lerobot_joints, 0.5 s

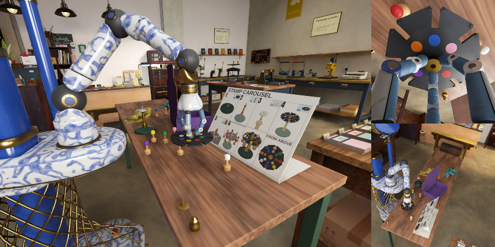R joints -20 35 -52 103 33 57 10, 492 -147 958, 2 0 -100, 56 -83 1, 21, tips 0 -18 146, 16 10 146, -17 10 146. Torso joints 532. Base. Camera 350 -720 1191, 20 93 -32, 97 -22 -4
{"j1.pos": -20.2, "j2.pos": 35.2, "j3.pos": -52.5, "j4.pos": 103.2, "j5.pos": 33.4, "j6.pos": 57.3, "j7.pos": 10.1, "grip.pos": 15, "thumb_x.pos": 0.0, "thumb_y.pos": -18.0, "thumb_z.pos": 146.0, "index_x.pos": 15.8, "index_y.pos": 9.6, "index_z.pos": 146.1, "middle_x.pos": -16.6, "middle_y.pos": 9.6, "middle_z.pos": 145.8, "t1.pos": 531.9, "forward.pos": 0.0, "left.pos": 0.0, "turn_left.pos": 0.0}

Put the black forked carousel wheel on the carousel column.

{"j1.pos": -51.1, "j2.pos": 21.1, "j3.pos": -62.0, "j4.pos": 117.6, "j5.pos": 23.1, "j6.pos": 54.5, "j7.pos": 32.6, "grip.pos": 4, "thumb_x.pos": 0.0, "thumb_y.pos": -4.4, "thumb_z.pos": 139.3, "index_x.pos": 0.0, "index_y.pos": -0.5, "index_z.pos": 137.1, "middle_x.pos": -0.6, "middle_y.pos": -0.2, "middle_z.pos": 136.9, "t1.pos": 532.6, "forward.pos": -0.1, "left.pos": -0.1, "turn_left.pos": 0.0}
